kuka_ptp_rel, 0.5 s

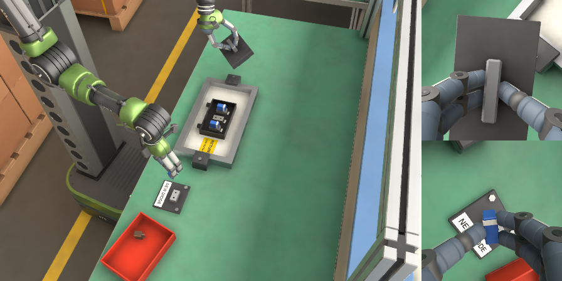R joints 8 12 78 7 -108 8, 551 -268 96, 36 -3 -93, 90 -27 35, 8, tips 0 -13 144, 12 12 146, -12 12 146. L joints 14 -8 105 23 -93 24, 505 270 149, 64 8 -76, -54 -67 -52, 8, tips 0 13 145, 12 -12 146, -12 -12 146. Torso joints 836. Camera 986 -782 1114, -30 52 -80, 90 44 -5

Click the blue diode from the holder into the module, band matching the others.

R: PTP_REL {A1 -6.28, A2 -3.61, A3 4.40, A4 16.76, A5 8.47, A6 21.80}
R: GRIP(0.0)
L: PTP_REL {A1 0.02, A2 -0.06, A3 0.08, A4 0.01, A5 -0.01, A6 -0.02}
L: GRIP(0.0)
